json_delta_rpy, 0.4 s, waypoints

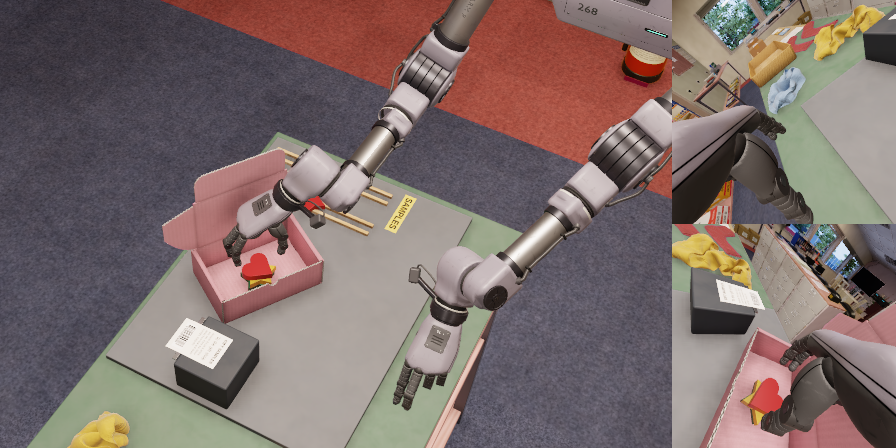R 526 -468 109, 0 0 -100, 68 -73 0, 71, tips 15 4 125, 24 90 126, 5 89 126, -11 40 66, -27 37 59. L 624 -90 107, 0 0 -100, -100 0 0, 96, tips 15 12 123, 26 -105 124, 5 -106 125, -11 -40 66, -27 -37 59. Base. Camera 1505 107 1595, -58 -25 -77, -45 89 6

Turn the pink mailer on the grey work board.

{"right": {"position": {"x": -59.0, "y": 46.8, "z": 15.1}, "rotation": {"roll": 0.2, "pitch": 0.1, "yaw": 13.9}, "grip": 0.42, "thumb": {"thumb_x": 0.0, "thumb_y": 15.9, "thumb_z": 0.0}, "index": {"index_x": -1.6, "index_y": -16.2, "index_z": 0.0}, "middle": {"middle_x": 0.0, "middle_y": -16.9, "middle_z": 0.0}, "ring": {"ring_x": 0.0, "ring_y": 0.0, "ring_z": 0.1}, "little": {"little_x": -0.2, "little_y": -0.1, "little_z": 0.1}}, "left": {"position": {"x": -0.3, "y": 0.0, "z": -0.1}, "thumb": {"thumb_x": 0.0, "thumb_y": -0.3, "thumb_z": 0.1}, "ring": {"ring_x": 0.2, "ring_y": 0.7, "ring_z": 0.0}, "little": {"little_x": 0.1, "little_y": 0.0, "little_z": -0.1}}, "base": {"forward": 0.0, "left": -0.1, "turn_left": 0.0}}
